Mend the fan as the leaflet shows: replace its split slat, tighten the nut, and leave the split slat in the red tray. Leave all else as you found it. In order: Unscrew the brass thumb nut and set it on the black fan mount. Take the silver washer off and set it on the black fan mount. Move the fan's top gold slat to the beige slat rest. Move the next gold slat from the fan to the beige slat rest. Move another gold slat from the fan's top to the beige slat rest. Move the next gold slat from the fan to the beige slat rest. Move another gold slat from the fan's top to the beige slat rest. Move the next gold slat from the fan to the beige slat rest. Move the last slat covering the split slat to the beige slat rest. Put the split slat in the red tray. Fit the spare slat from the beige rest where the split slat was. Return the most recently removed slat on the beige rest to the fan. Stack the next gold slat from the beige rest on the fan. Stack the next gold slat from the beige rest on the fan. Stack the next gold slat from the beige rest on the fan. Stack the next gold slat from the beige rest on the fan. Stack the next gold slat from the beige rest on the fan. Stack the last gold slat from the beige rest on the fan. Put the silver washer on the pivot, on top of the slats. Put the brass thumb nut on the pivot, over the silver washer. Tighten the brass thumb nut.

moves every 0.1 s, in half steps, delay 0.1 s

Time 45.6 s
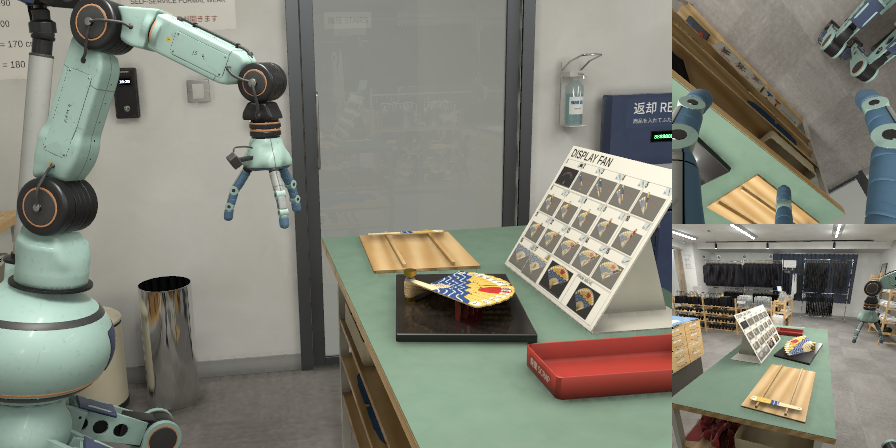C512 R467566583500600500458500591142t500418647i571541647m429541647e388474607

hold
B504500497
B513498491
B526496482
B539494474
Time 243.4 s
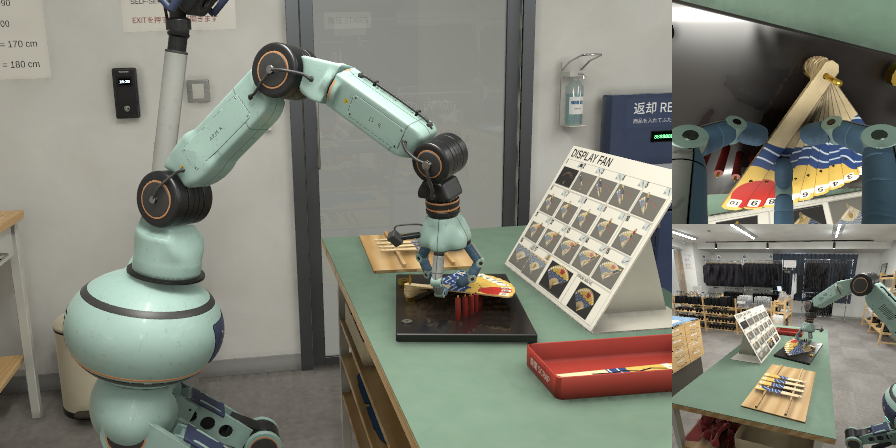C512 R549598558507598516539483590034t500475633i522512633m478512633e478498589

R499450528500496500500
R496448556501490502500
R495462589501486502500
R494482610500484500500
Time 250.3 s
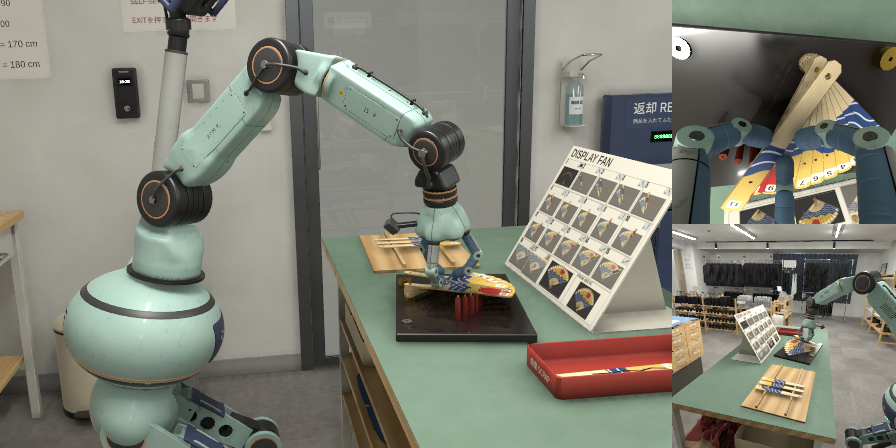C512 R548593555509599515550483585023t500479633i516510632m484510632e476496589

hold
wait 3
R500502500
R500506500
R501508502
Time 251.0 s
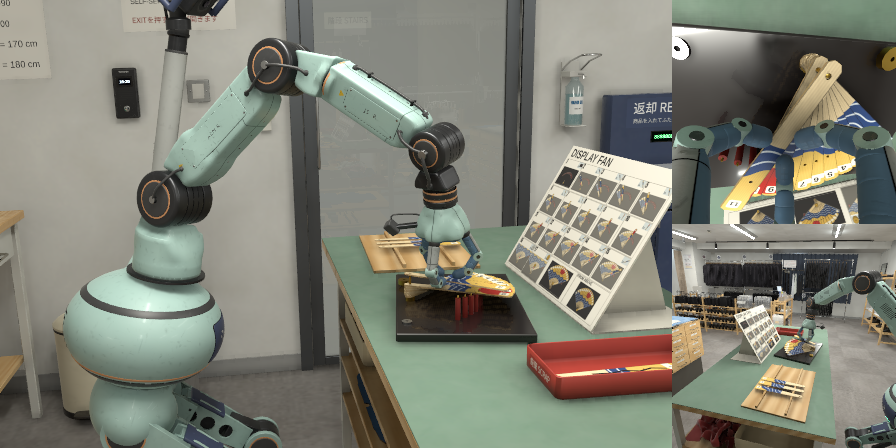C512 R548594555509599515550483585023t500479632i516510632m484510632e476496589

R500506500
R499504498
R499506498
R500508500
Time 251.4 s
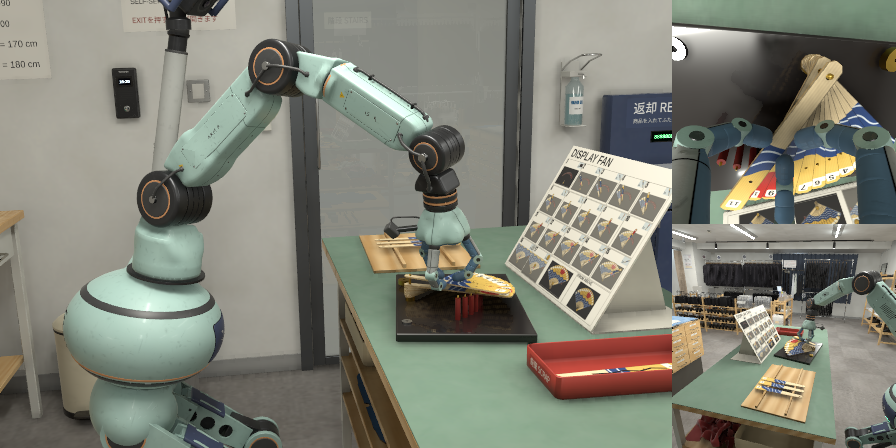C512 R548595555509599515550483585023t500479632i516510632m484510632e476497589

R501510502
R500512500
R500512500
R500508500
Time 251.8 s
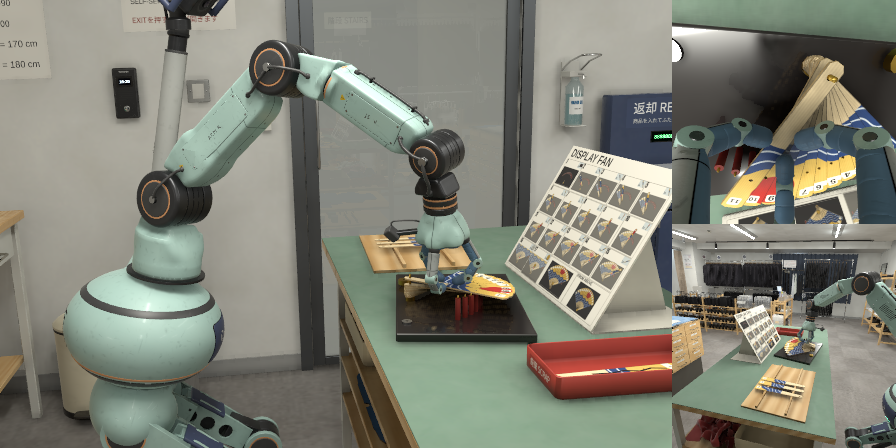C512 R548598555509599515550483585023t500479632i515510632m484510632e477498588

hold
hold
hold
hold
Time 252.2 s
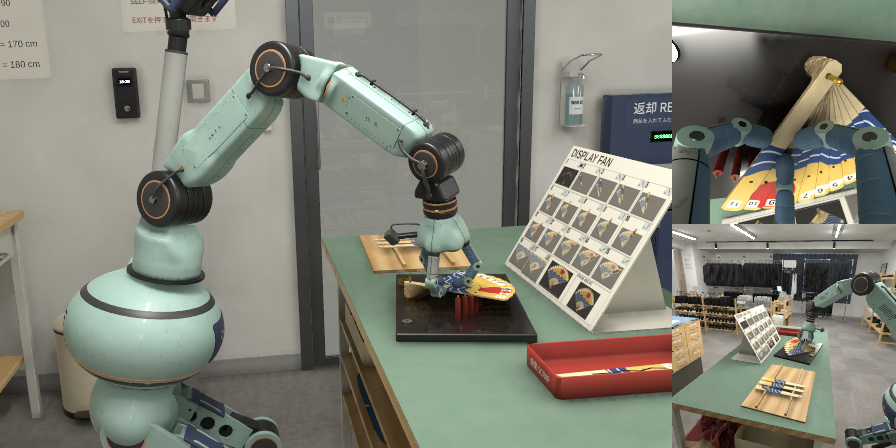C512 R548598555509599515550483585023t500479632i516510632m484510632e477498588

hold
hold
Rt500501499i500499499m500499499
Rt500498500i504501500m497501500
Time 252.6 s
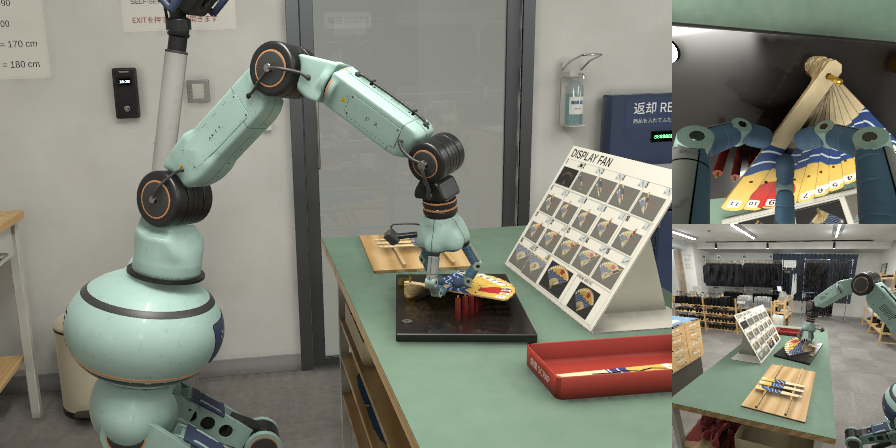C512 R548598555509599515550483585023t500479632i516510632m484510632e477498588

Rt500496500i506502500m494502500
Rt500496500i506502501m494502501
hold
hold
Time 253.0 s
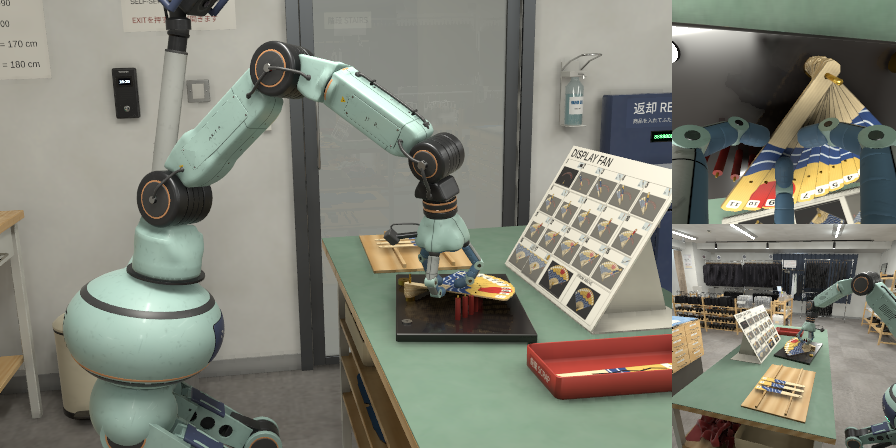C512 R548598555509599515550483585032t500475632i521512632m479512632e477498588

hold
R500498500
R500490500
R499478503
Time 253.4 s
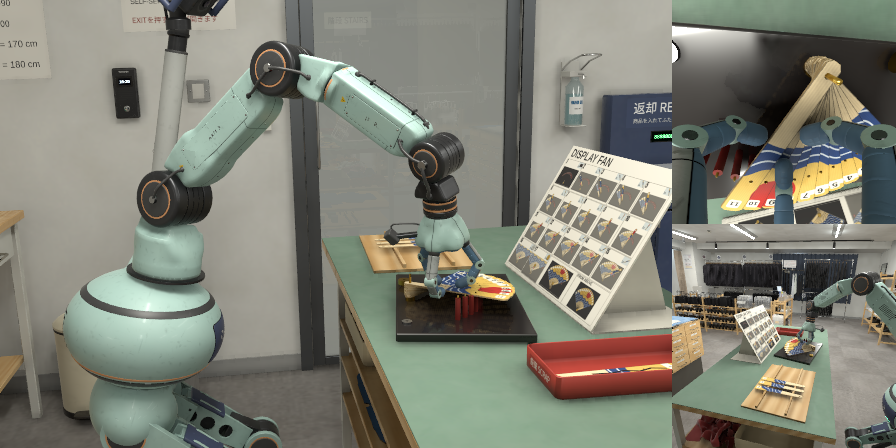C512 R548598555509599515550483585034t500475632i522512632m478512633e477498588

R499460522500496500500
R498446547500492500500
R496456584500486500500
R495476612500480500500
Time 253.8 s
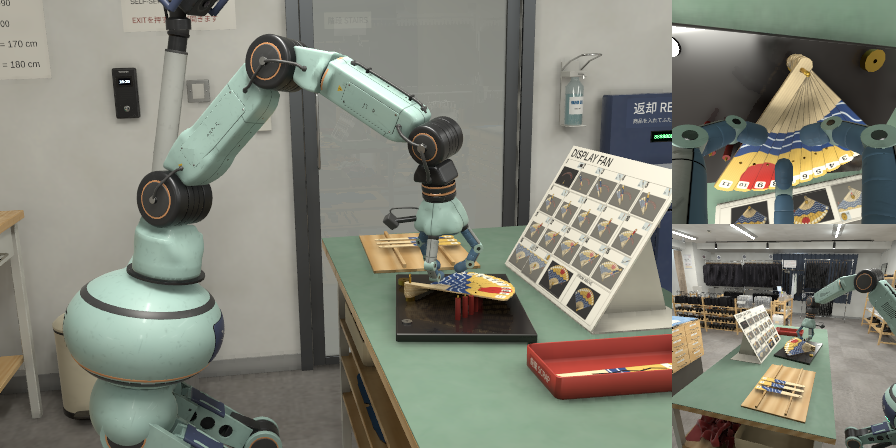C512 R548590561508599515548483586034t500475632i522512632m478512633e474493592

R496490628500478500500
R495496631503478501500
R495500631503476501500
R494500634500476500500
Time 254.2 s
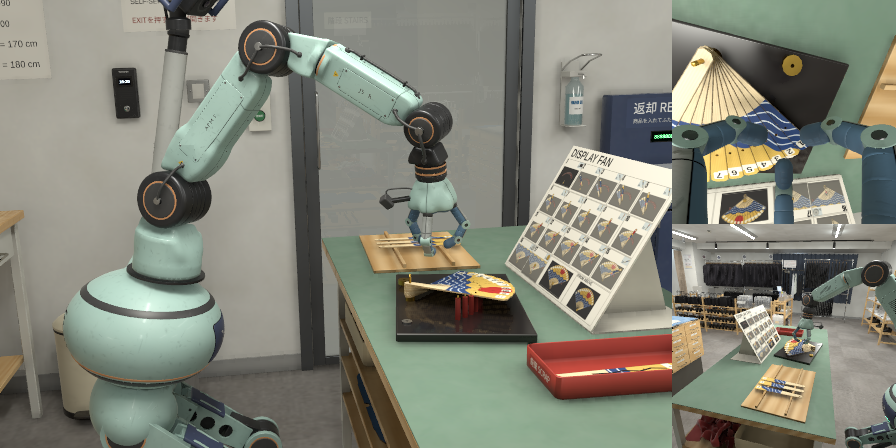C512 R547587587506599516534483593034t500475632i522512632m478512633e469487604

R494500634500478500500
R495500631503478501500
R496500633503476501500
R496500633502476499500
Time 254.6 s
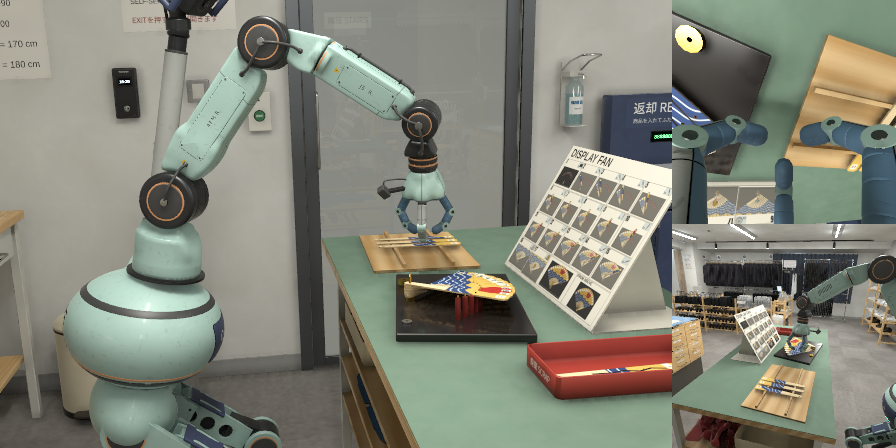C512 R545587616503599516517483597034t500475632i522512632m478512633e467484614

R495500631502478499500
R495502631502478499500
R497512624503478501500
R497526607503480501500
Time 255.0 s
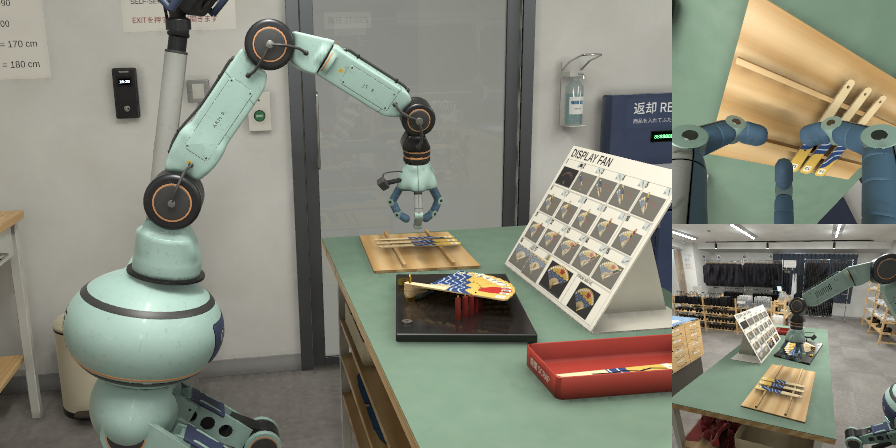C512 R544587649500599517497483599034t500475632i522512632m478512633e468486625

R497546577502486499500
R498562547502492499500
R499560522
R501548508
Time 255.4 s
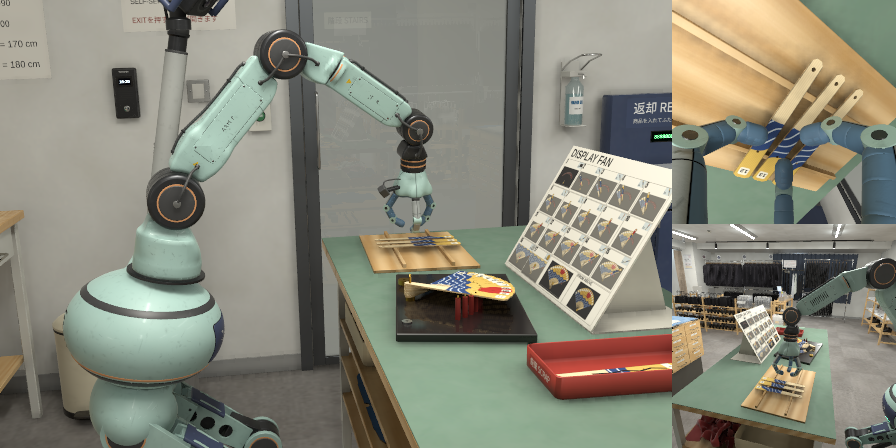C512 R543598664498599517489483598034t500475632i522512632m478512633e474491631

R501526502
hold
R499500498
hold
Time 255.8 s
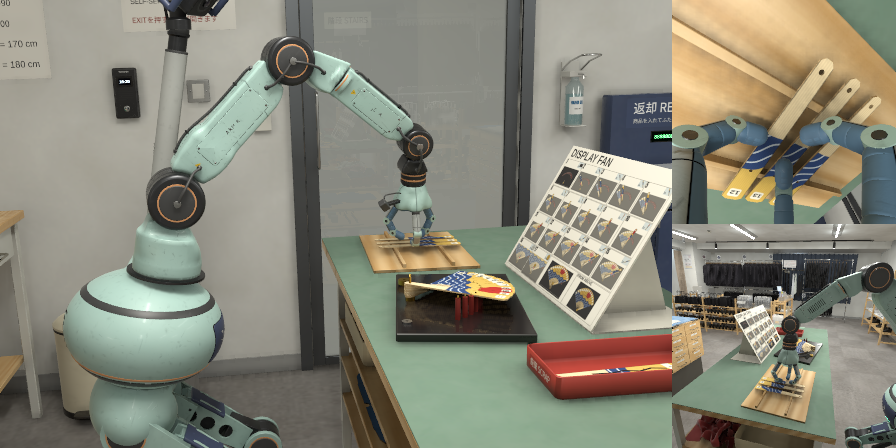C512 R543602664498598517489482598034t500475632i522512632m478512633e475493631

hold
R501506502
R501512502500502500500
R501516502
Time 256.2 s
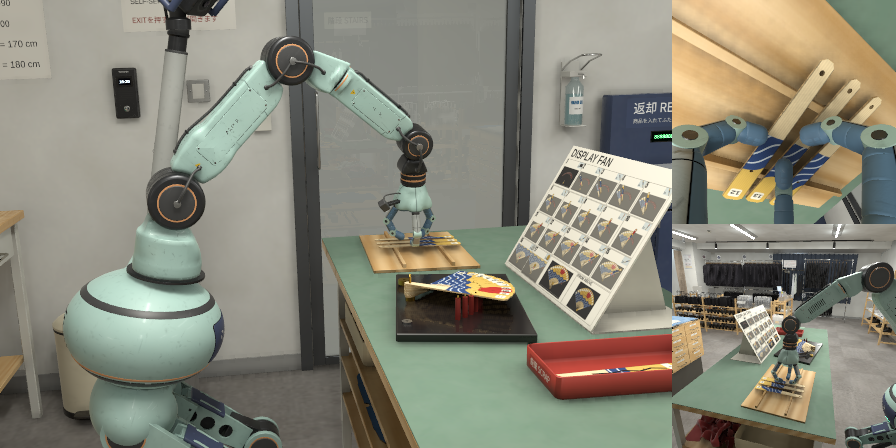C512 R543603665498598518489482598034t500475632i522512632m478512633e476493631

R500516500
R500510500
hold
hold
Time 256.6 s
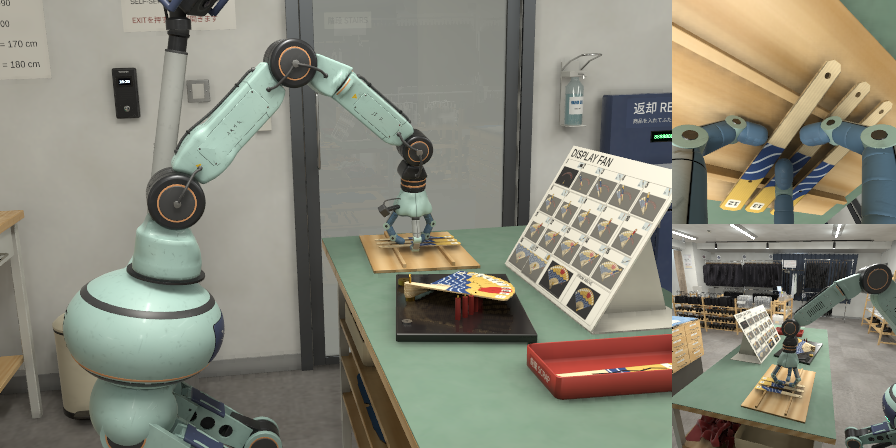C512 R543606665498598518489482598034t500475632i522512632m479512632e477494632

Rt500506500i496498500m504498500
hold
Ri496498500
Rt500498500i496498500m504498500
Rt500500499i498499499m501499499
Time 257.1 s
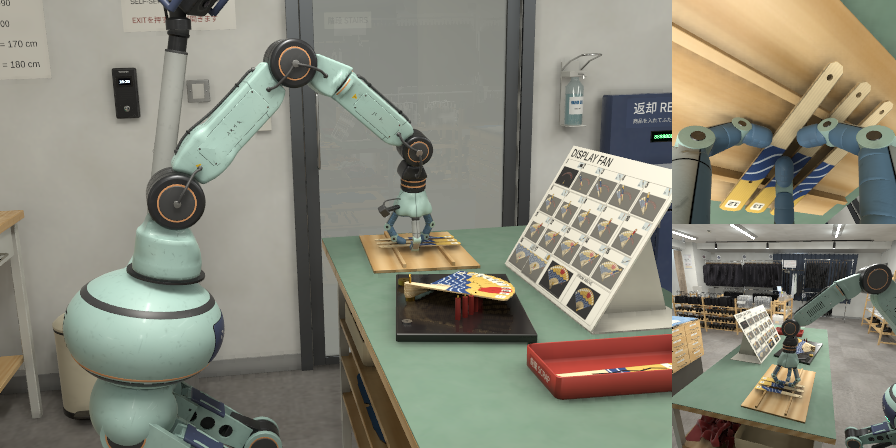C512 R543606665498598518489482598026t500479633i518511633m482511632e477494632

Rt500501498i497498498m502498498
Rt500502499
Rt500503499m502498499
Ri498498499
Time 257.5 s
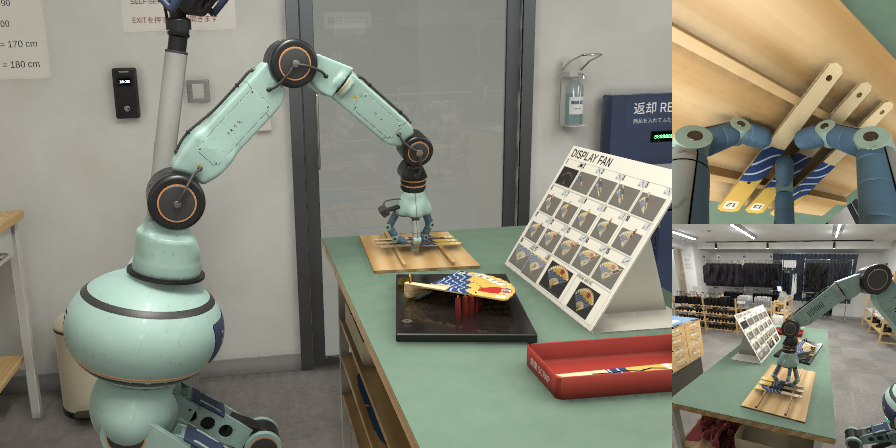C512 R543606665498598518489482598024t500479632i516510632m483510631e477494632

hold
hold
R500488500
R499474498
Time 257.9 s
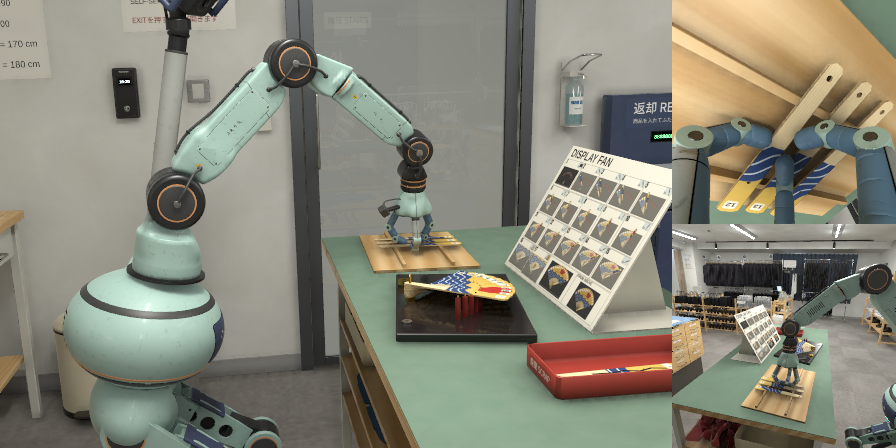C512 R543606665498598518489482598023t500479632i516510632m484510631e477494632

R499450490500502500500
R498432477500504500500
R500430447500510500500
R502446415500516500500
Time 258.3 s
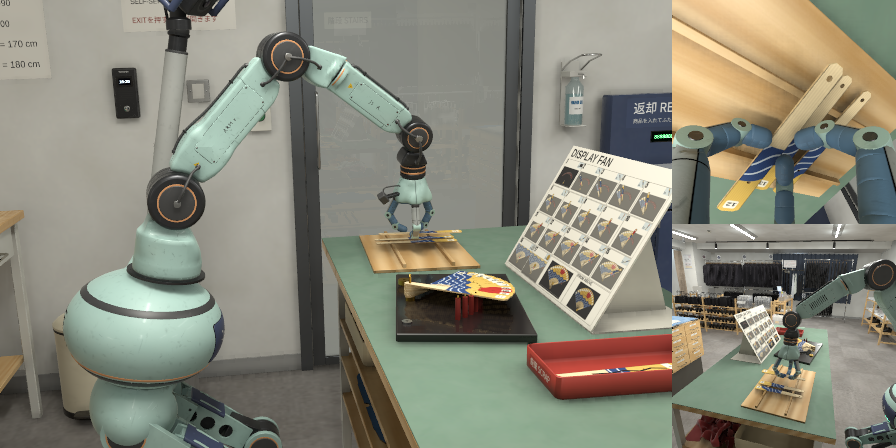C512 R543596662499598518491482598023t500479632i516510632m484510632e472489629

R503464393500520500500
R503478380499524503500
R503490376499524503500
R504498373498524501500
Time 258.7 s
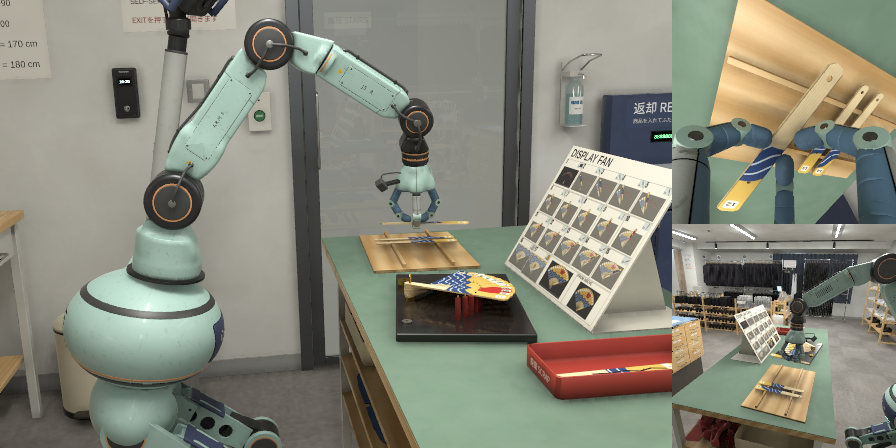C512 R544587640501598518506482598023t500479632i516510632m484510632e466484621

R504502372498526501500
R504502372498526501500
R504500372498526501500
R504500372498526501500
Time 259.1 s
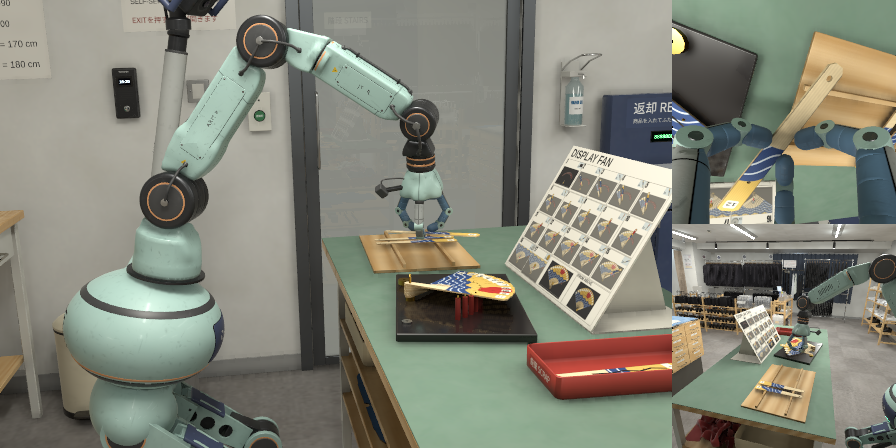C512 R545587612504598517524482595023t500479632i516510632m484510632e466484613

R504500373497524499500
R504500373497524499500
R504500372500524500500
R504502372500526500500
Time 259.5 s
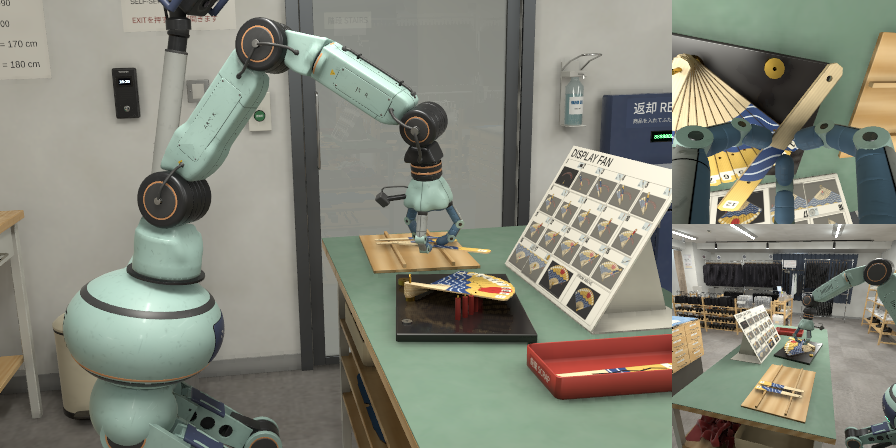C512 R546586584507598516542482589023t500479632i516510632m484510632e468486603

R504506378498524501500
R504512397498520501500
R503524431497514499500
R500532464497508499500
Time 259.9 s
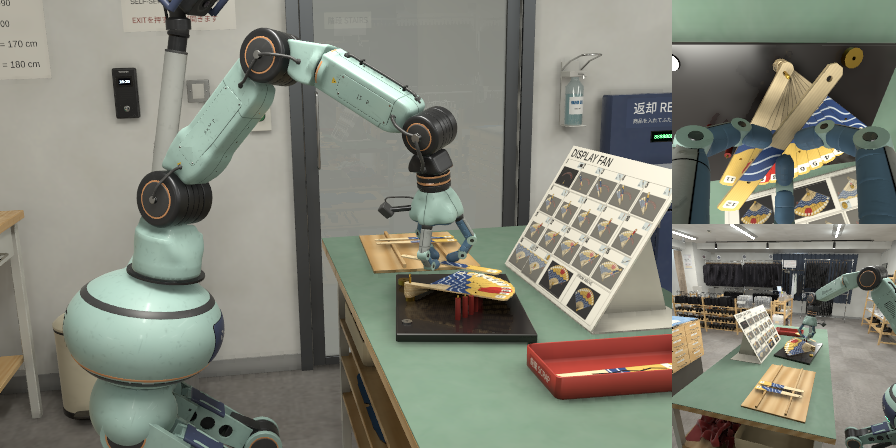C512 R547588558510598515557482580023t500479632i516510632m484510632e472492591

R500522489
hold
hold
hold
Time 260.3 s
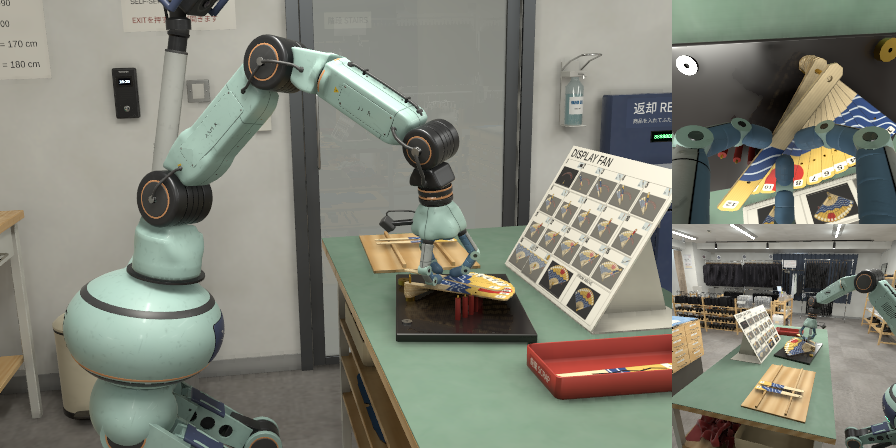C512 R547592553510598514559483578023t500479632i516510632m484510632e474495589

R500504500
R500506500
R500508500
R500506500
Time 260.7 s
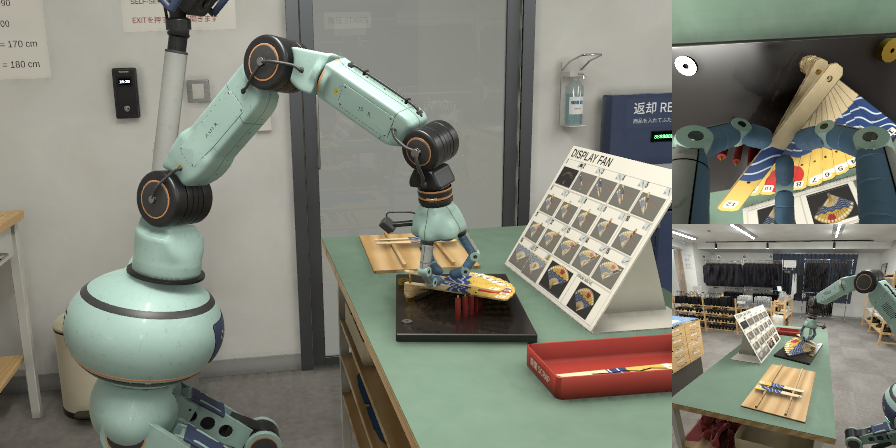C512 R547593553511598514559483579023t500479632i516510632m484510632e474495589

R500504500
hold
hold
hold
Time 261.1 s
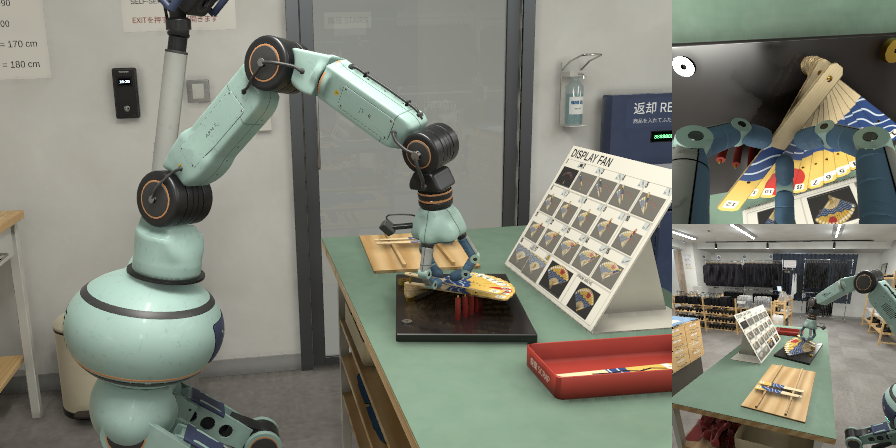C512 R547594553511598514559483579023t500479632i516510632m484510632e474495589

hold
R500502500
R501504502
R501506502
R500506500
R497506499
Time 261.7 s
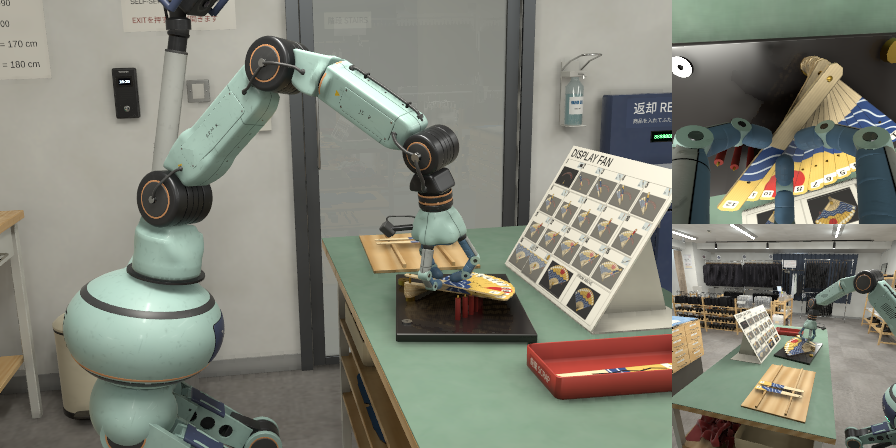C512 R547595554510598514559483579023t500479632i516510632m484510632e475495589

R497506499
R500508500
R503510501
R502510499
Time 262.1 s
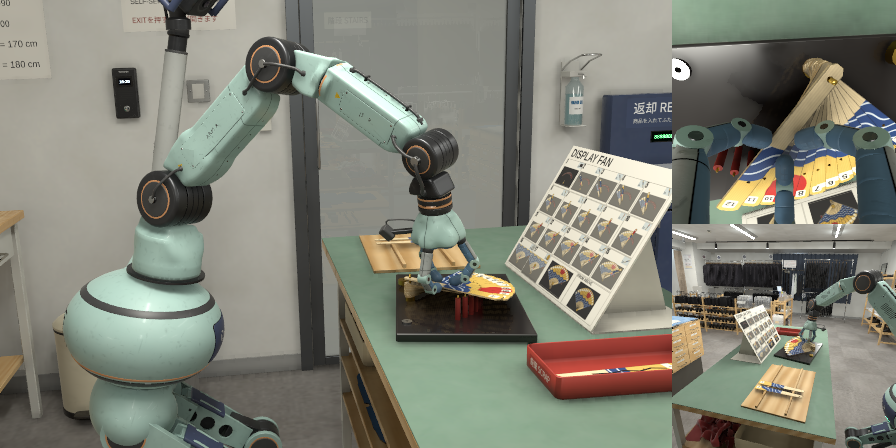C512 R547597554511598514559483579023t500479632i516510632m484510632e475496588

R500506500
Ri499497499
hold
hold
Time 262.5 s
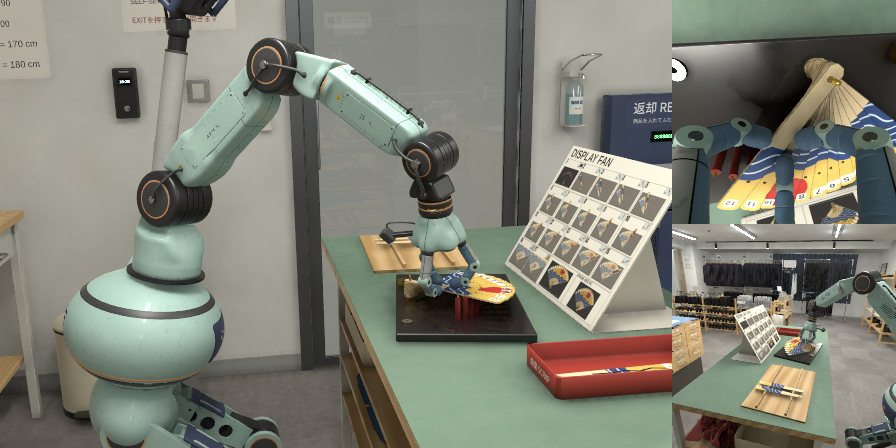C512 R547597554511598514559483579023t500479632i516510632m484510631e475496588

hold
hold
Ri498498498
Rt500501500i500499499m500499500
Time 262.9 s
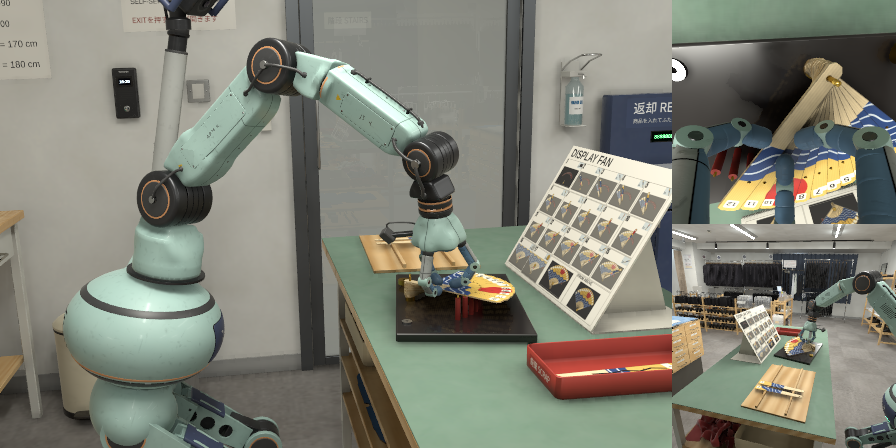C512 R547597554511598514559483579023t500479632i516510632m484510631e475496588

Rt500498500i503501500m497501500
Rt500496501i505502501m494502501
Ri506502501m494502501
hold
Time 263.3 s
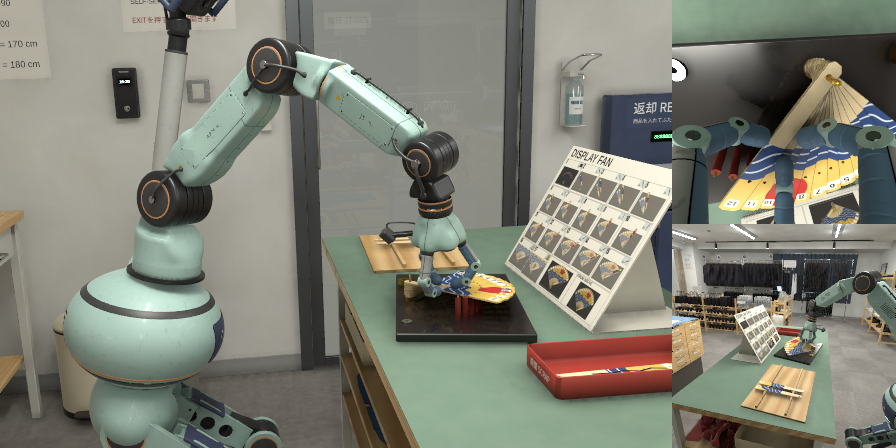C512 R547597554511598514559483579029t500476632i519511632m481511632e475496588

Rt500499500i502501500
hold
hold
R500492500
R499480503
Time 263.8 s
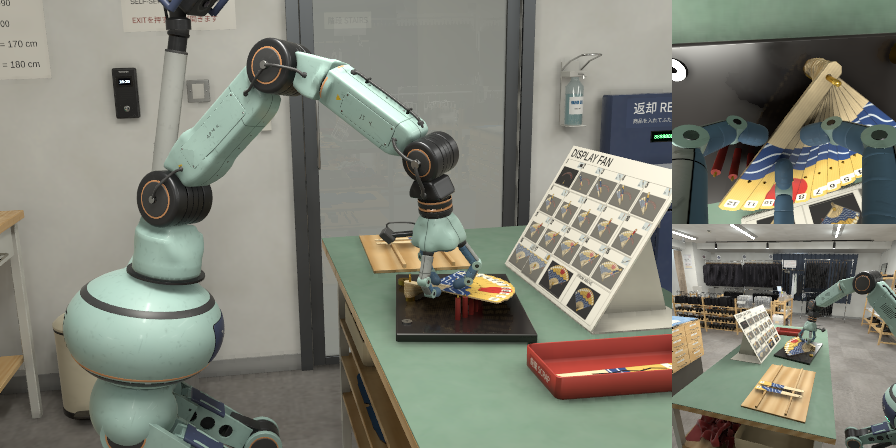C512 R547597554511598514559483579034t500475633i522513632m478512632e475496588

R498462520500498500500
R498448543500492500500
R497458577500486500500
R497476607500480500500
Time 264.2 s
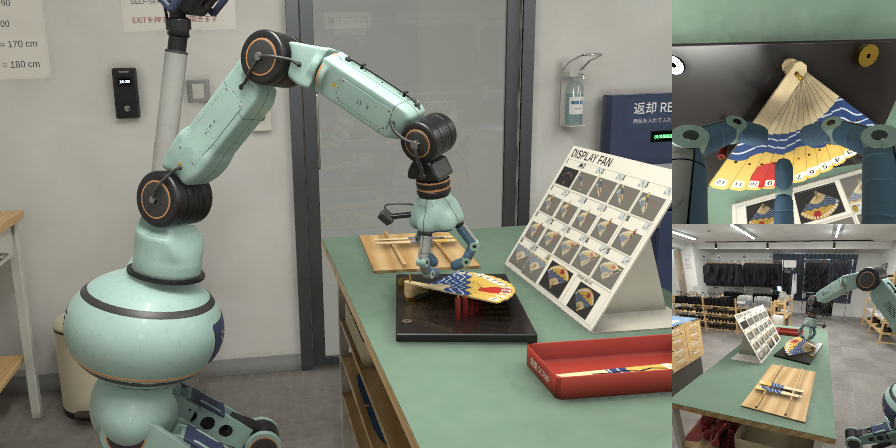C512 R546589560510598514556483581034t500475633i522513632m478512632e472492592

R497490624501478502500
R496496628501476502500
R496500628502476499500
R496500628502476499500
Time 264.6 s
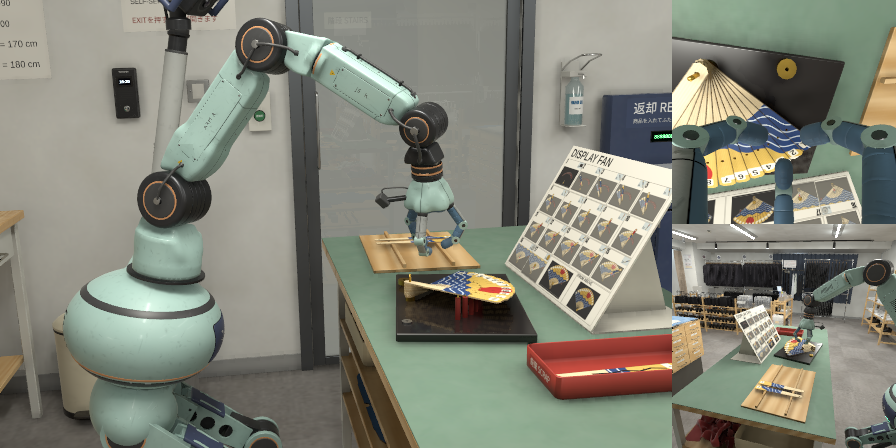C512 R546587587507599515542483589034t500475633i522513632m478512632e468486603

R496500628501476502500
R496500628501478502500
R495500631502478499500
R494500629502476499500
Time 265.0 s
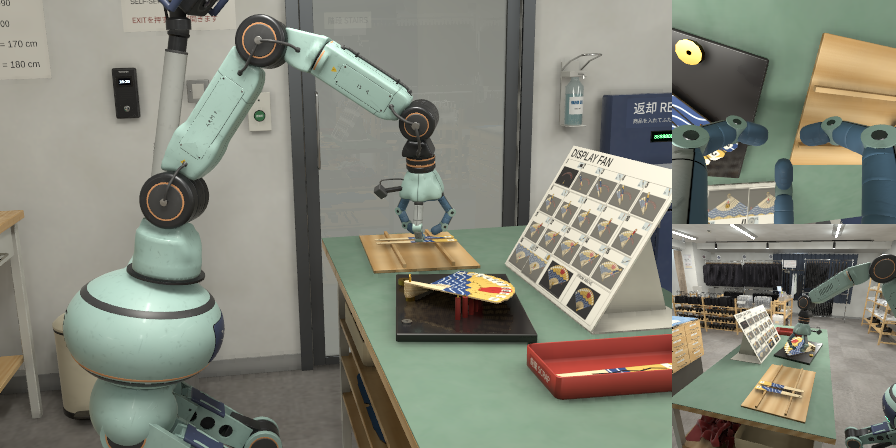C512 R545587615504599516526484595034t500475633i522513632m478512632e466483613

R496500628503476501500
R498500628503476501500
R498500628502478499500
R496502628502476499500
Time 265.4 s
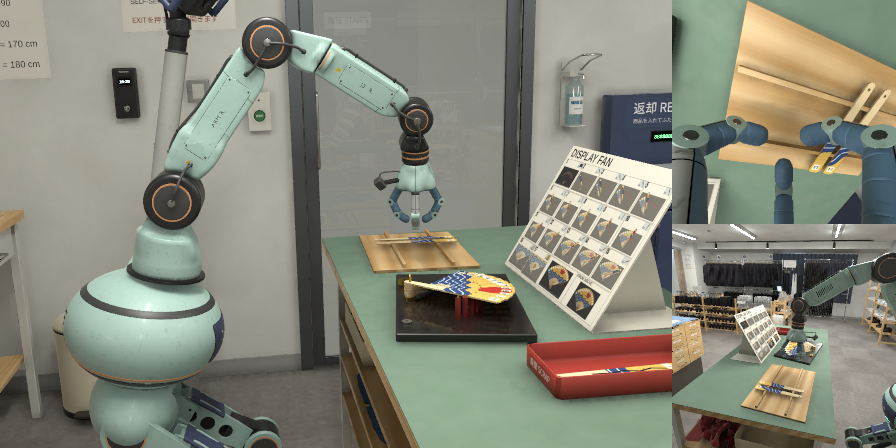C512 R544587644501599517508483598034t500475633i522513632m478512632e466484621

R496512616502478499500
R497528605502482499500
R499546575502486499500
R501560546503492501500
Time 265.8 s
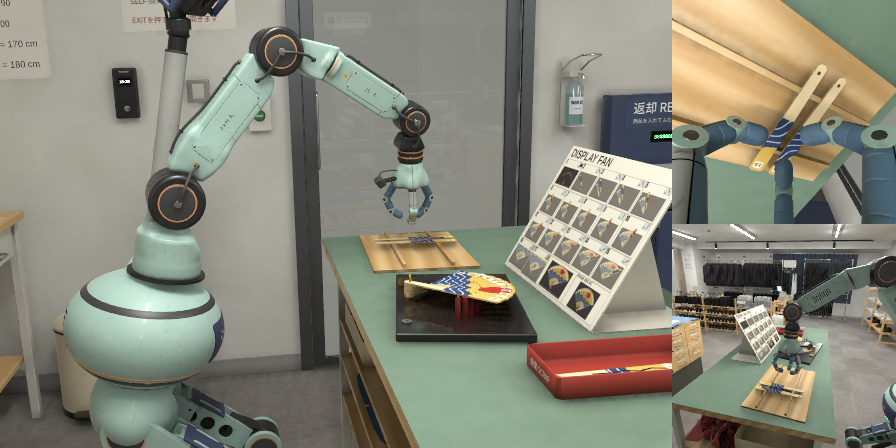C512 R543591668499599517493483598034t500475633i522513632m478512632e470488630

R501558521
R501546508502498499500
R498526501
hold
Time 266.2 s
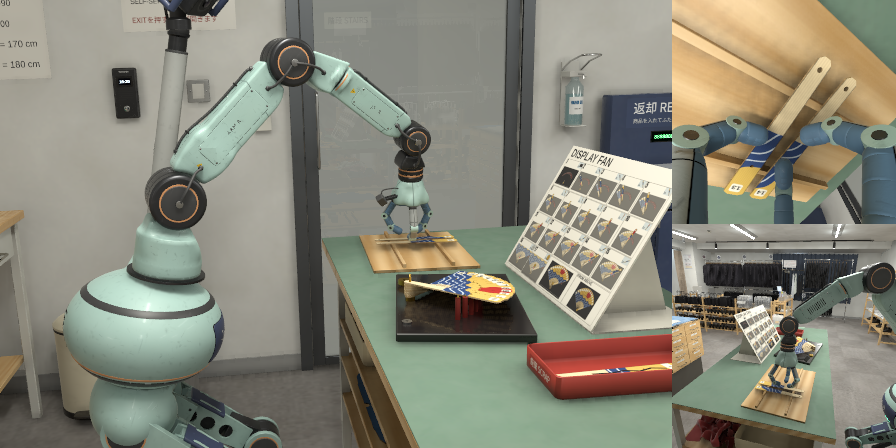C512 R543602673498598517490483598034t500475633i522513632m478512632e475493634

hold
hold
R501506502500502500500
R499514503
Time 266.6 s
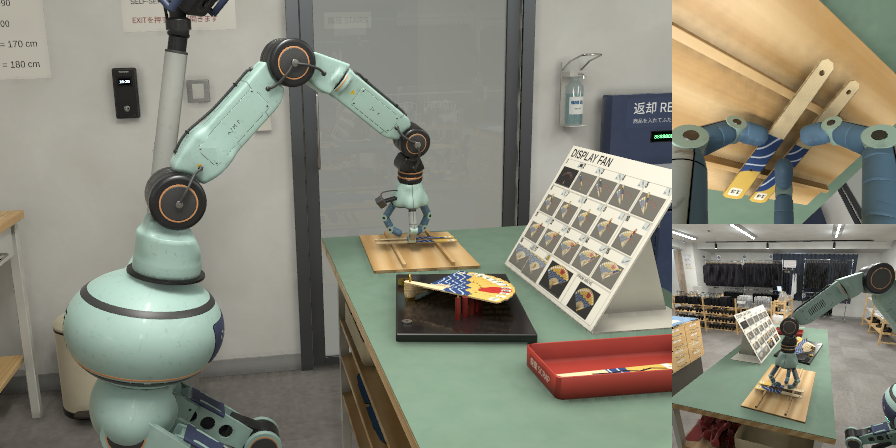C512 R542602672498598518490482598034t500475633i522513632m478512632e475493634

R499518503
R501516502
R500510500
hold
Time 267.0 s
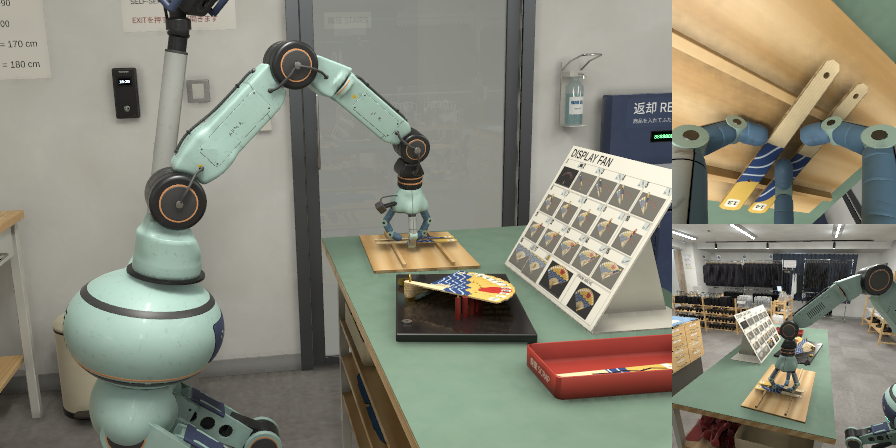C512 R542606673498598518491482598034t500475633i522513632m478512632e477495635

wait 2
Rt500506500i496498500m504498500
hold
Ri496497500m504498500
Rt500499500i496497500m504498500
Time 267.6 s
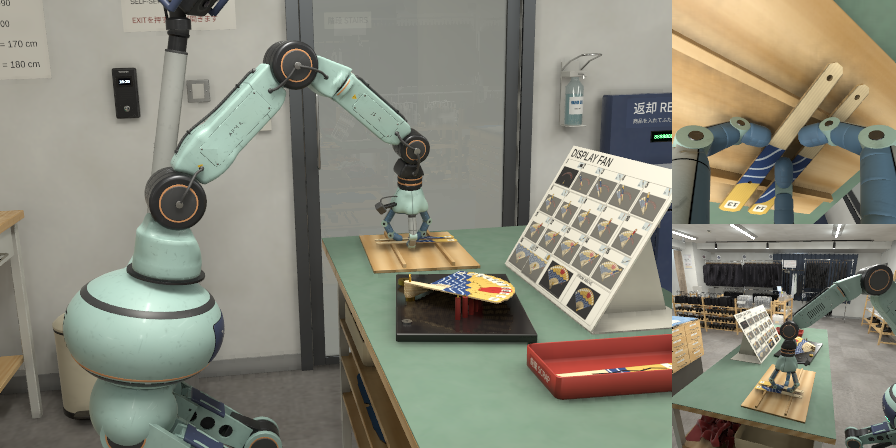C512 R542606673498598518491482598028t500479633i519511633m481511633e476495635

Rt500500499i498498499m502499499
Rt500501498i497498498m502498498
Rt500504498i497498498m503498498
hold
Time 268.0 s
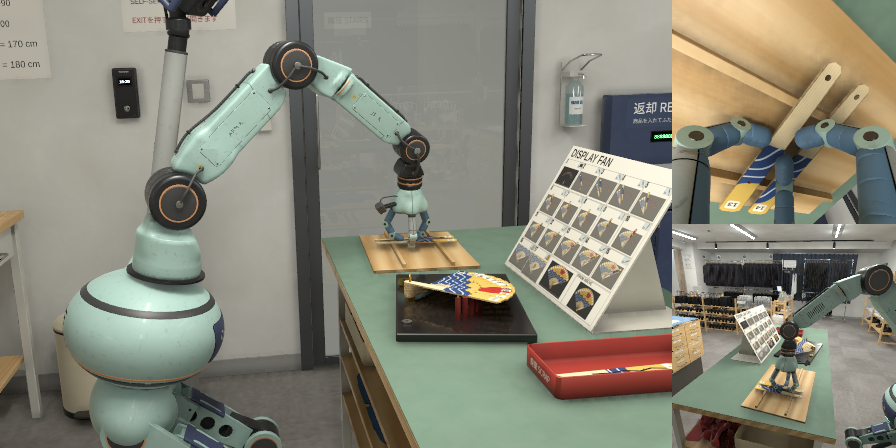C512 R542606673498598518491482598024t500479632i517510632m483510632e476495635

hold
hold
hold
hold
R500488500
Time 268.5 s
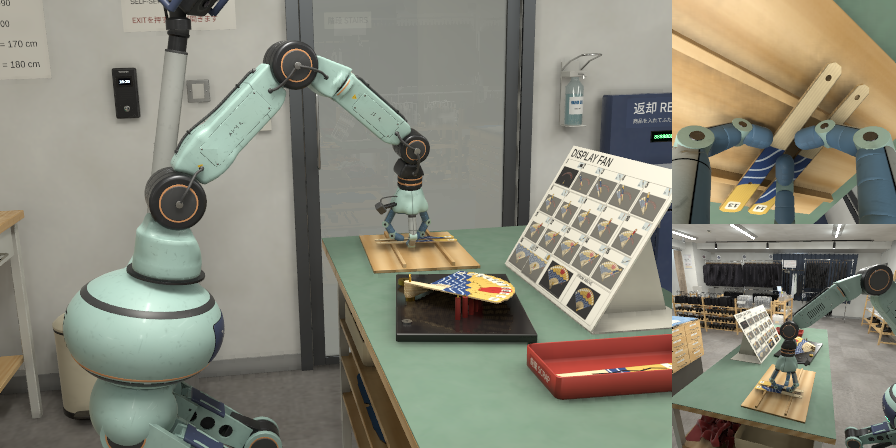C512 R542606673498598518491482598023t500480632i516510632m484510632e476495635

R499474498
R499450492500502500500
R501432478500506500500
R501434449500512500500
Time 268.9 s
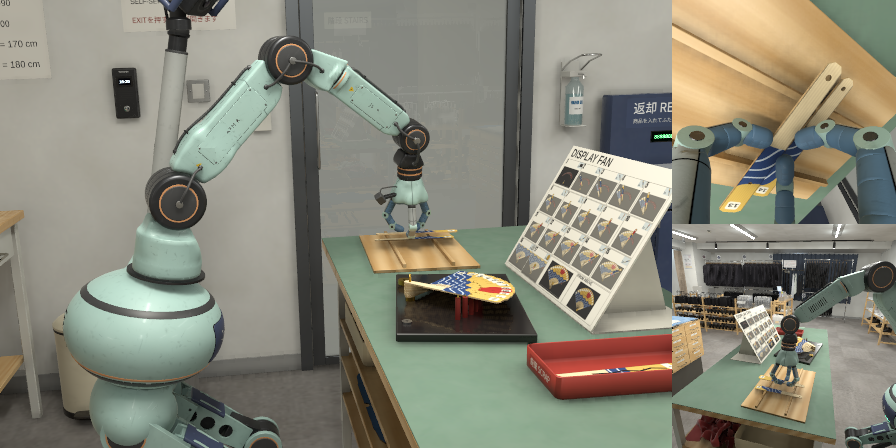C512 R542598672499598518492482598023t500480632i516510632m484510632e474492634

R501444417500516500500
R502462396500522500500
R502478385498524501500
R503490380498526501500
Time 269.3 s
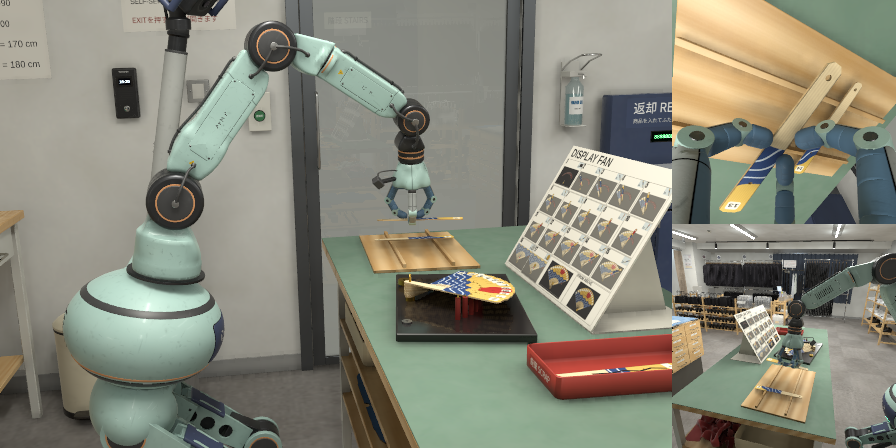C512 R543587653502598518506482598023t500480632i516510632m484510632e467485626

R504496378498526501500
R502500374498526501500
R503500376498526501500
R502500374500528500500
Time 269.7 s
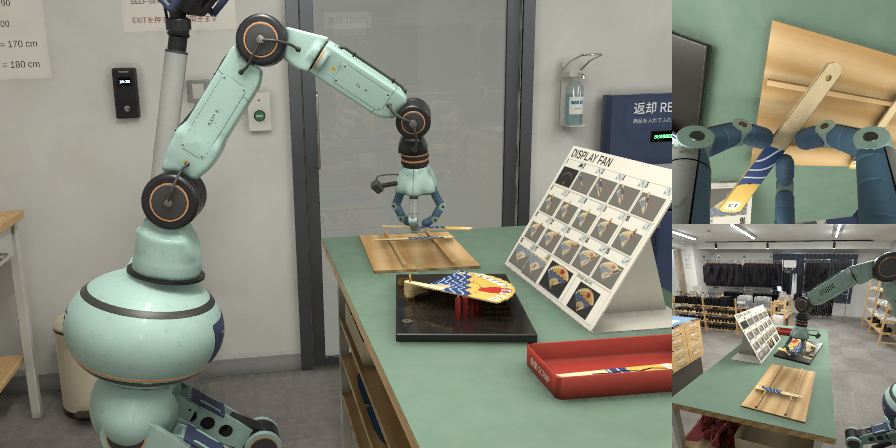C512 R543586626505598517525482595023t500480632i516510632m484511632e464483618

R502502374500526500500
R502502374498526501500
R503500376498526501500
R503500376498528501500
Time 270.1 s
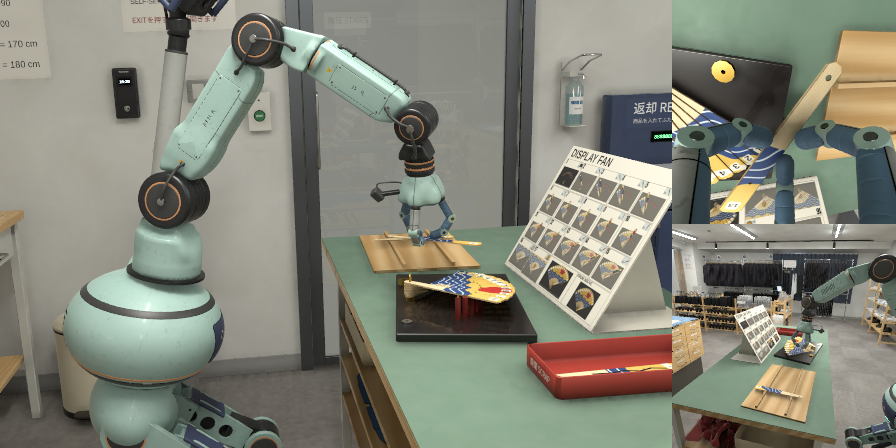C512 R544587598508598516544482588023t500480632i516510632m484511632e465483610

R503500376498528501500
R502500374498526501500
R502502374497526499500
R503506387497526499500
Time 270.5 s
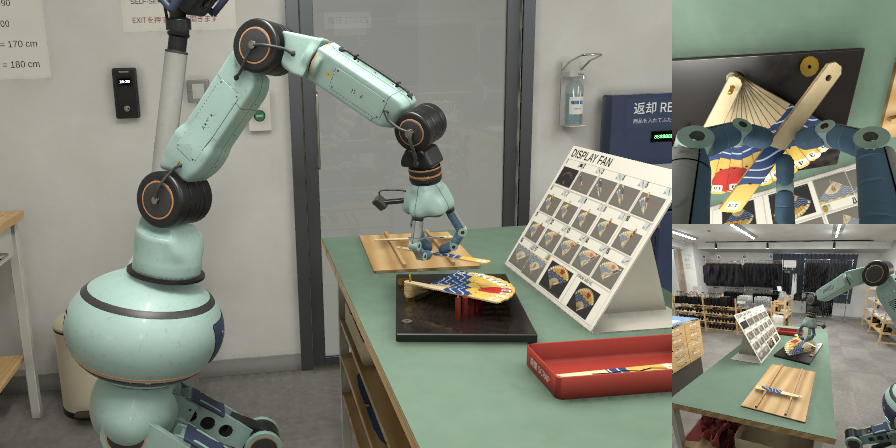C512 R545587571510598515561482577023t500480632i516510632m484511632e468487600

R502512397498522501500
R502524434498514501500
R501530468
R500520489499504498500
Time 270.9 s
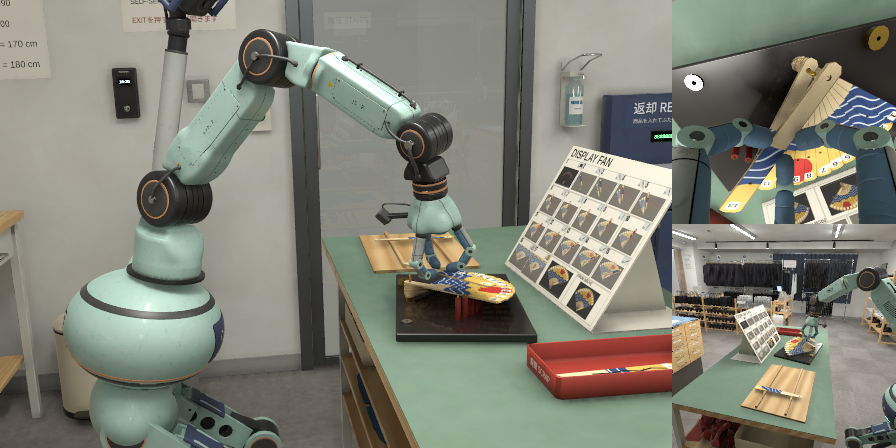C512 R545591552512598512571483568023t500480632i516510632m484510632e472493589

hold
R501500502498500501500
R501500502
hold
